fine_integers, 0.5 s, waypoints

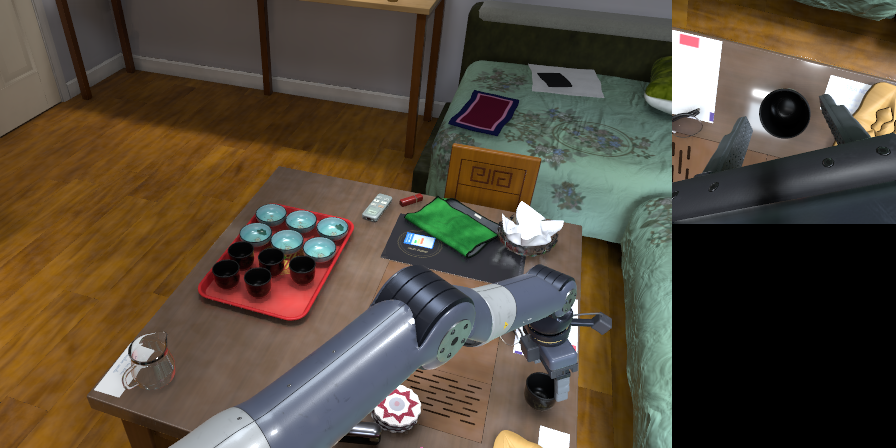R 744 -214 84, 17 -18 -97, -70 -71 1, 76. Base. Camera -30 -280 930, 65 46 -60, 58 -82 1
74411,-21428,8449,27916,-11482,3486,7572,0,0,0

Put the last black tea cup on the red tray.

74683,-21567,4646,27884,-11429,3582,7572,10,-12,1
